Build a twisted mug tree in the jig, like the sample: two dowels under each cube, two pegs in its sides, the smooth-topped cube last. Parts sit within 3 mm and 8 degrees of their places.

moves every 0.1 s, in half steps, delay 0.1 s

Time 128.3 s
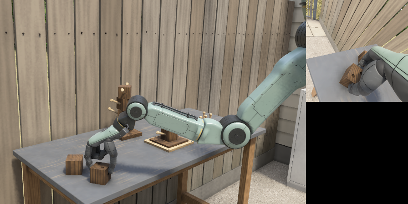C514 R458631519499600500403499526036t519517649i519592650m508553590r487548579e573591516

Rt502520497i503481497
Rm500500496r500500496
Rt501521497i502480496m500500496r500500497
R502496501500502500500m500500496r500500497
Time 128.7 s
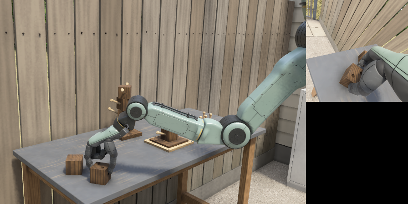C514 R458631519499600500403499526033t520519649i520591650m508552585r487548575e573592516

R505480508m500500496r500501497
R511462516500502500500
R528450538501506498500m500500496r500501497
R543444560501510498500
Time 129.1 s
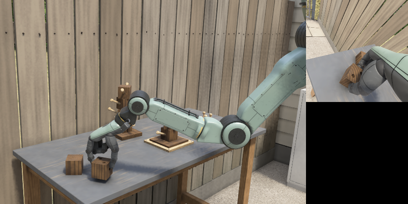C514 R460625522499600500404499528033t519519649i519591650m508552580r487549571e573592516

R551450574500512500500m500501497r500501497
R554458580500512500500
R555466581498512499500
R555468581498512499500t502521496m500501499r500501499
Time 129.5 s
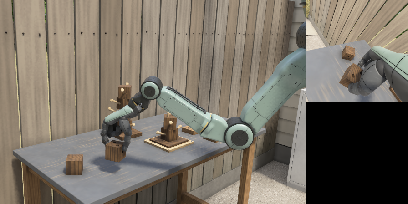C514 R471615538498600500407499536033t519519649i519591650m508553577r487550568e578595521

R554468583501512498500
R554466583501512498500
R554466583501514498500
R553466585501514498500
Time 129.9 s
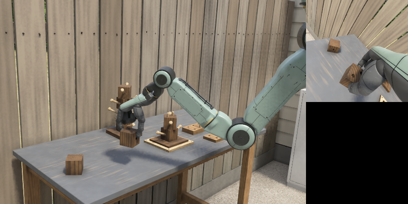C514 R483607556498600500410498544034t520520649i519591650m508554576r487551567e583597528

R554466583501512498500
R554466583501512498500
R555468581500514500500
R555468581498514499500
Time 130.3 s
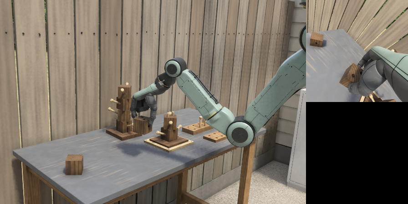C514 R495600574498600500415498553034t520520649i519591650m508554576r487551567e585597535

R557468582499512497500
R554466583501512498500
R553466582500512500500
R553464582500512500500
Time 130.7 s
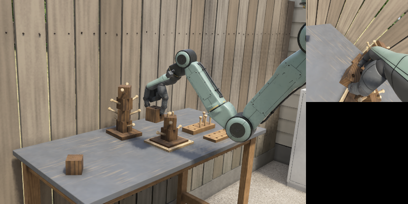C514 R507593592498600499421499561034t520520649i519591650m508554576r487551567e587596543

R553468582501514498500
R552472584501514498500
R551490581500512500500
R546506573500512500500
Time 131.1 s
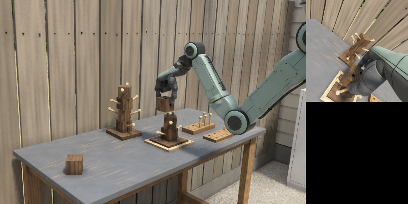C514 R519587611498600499427499568034t520520649i519591650m508554576r487551567e589593554

R532520548
R515526521503504499500
R504518505
hold
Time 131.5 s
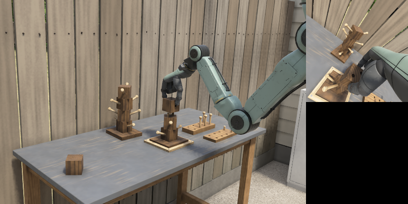C514 R525591620498600500431499572034t520520649i519591650m508554576r487551567e593593557

R500500500
Rt501520496
hold
R500502500500498500500
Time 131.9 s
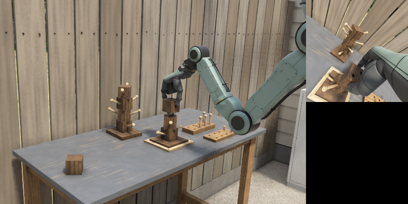C514 R525591620498600500431499572034t520520649i519591650m508554576r487551567e594594557

R500504500
R500504500500498500500
R500504500
R500506500
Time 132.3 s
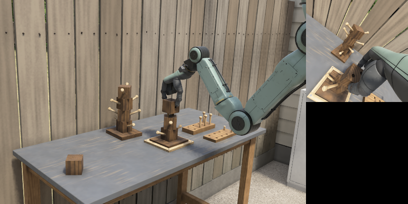C514 R525592620498600500430499571034t520520648i519591650m508554576r487551567e594594556

R500506500
R500504500
R500504500
R500506500
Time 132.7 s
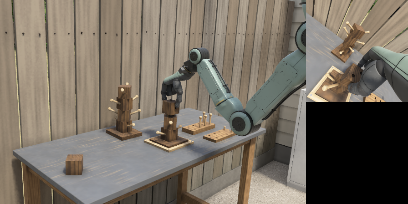C514 R525594620498600500430499571034t520520648i519591650m508554576r487551567e595595556

R500508500
R500510500
R501510498500498500500
R501508498
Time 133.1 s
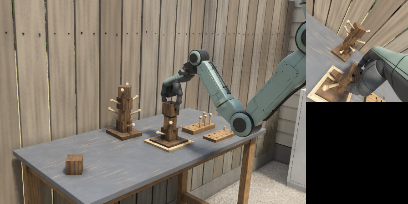C514 R525596620498600500429499571034t520520648i519591650m508554576r487551567e595595555

R500508500
hold
hold
hold
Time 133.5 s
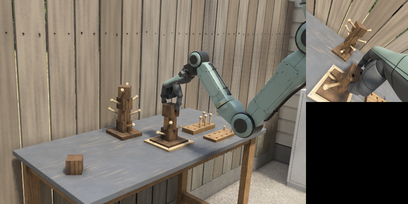C514 R525597620498600500429499570034t520520648i519591650m508554576r487551567e596596555

Rt500519497
R500500500t500509499i501491499
R500502500t501500500i500501500
Rt500499500
